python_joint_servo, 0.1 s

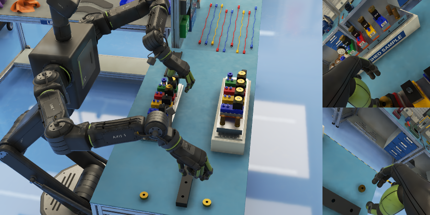R joints 99 62 -86 70 84 -66 9, 598 -452 133, 1 0 -100, 100 -1 1, 41, tips 15 19 124, 24 74 125, 6 75 125, -10 40 66, -22 39 59. L joints 110 24 -98 111 70 -82 88, 471 24 110, 0 1 -100, -100 4 0, 45, tips -1 -16 122, 24 -76 125, 6 -76 125, -10 -40 66, -21 -39 60. Torso joints 335. Base. Camera 720 -1370 1122, -18 77 -62, 98 20 -3
right.servo_j([1.735, 1.077, -1.501, 1.221, 1.471, -1.153, 0.162])
right.gripper.move(0.041)
right.move_thumb(0.015, 0.019, 0.124)
right.move_index(0.024, 0.074, 0.125)
right.move_middle(0.006, 0.075, 0.125)
right.move_ring(-0.010, 0.040, 0.066)
right.move_little(-0.022, 0.039, 0.059)
left.servo_j([1.919, 0.412, -1.711, 1.937, 1.220, -1.423, 1.530])
left.gripper.move(0.045)
left.move_thumb(-0.001, -0.016, 0.122)
left.move_index(0.024, -0.076, 0.125)
left.move_middle(0.006, -0.076, 0.125)
left.move_ring(-0.010, -0.040, 0.066)
left.move_little(-0.021, -0.039, 0.060)
torso.move(0.335)
base.move(0.000, 0.000, 0.000)

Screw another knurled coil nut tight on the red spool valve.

right.servo_j([1.737, 1.084, -1.500, 1.230, 1.471, -1.154, 0.164])
right.move_middle(0.006, 0.074, 0.125)
right.move_little(-0.021, 0.039, 0.059)
left.servo_j([1.925, 0.385, -1.698, 1.982, 1.222, -1.452, 1.601])
left.gripper.move(0.038)
left.move_thumb(0.019, -0.024, 0.124)
left.move_middle(0.007, -0.075, 0.125)
base.move(0.000, 0.000, -0.001)
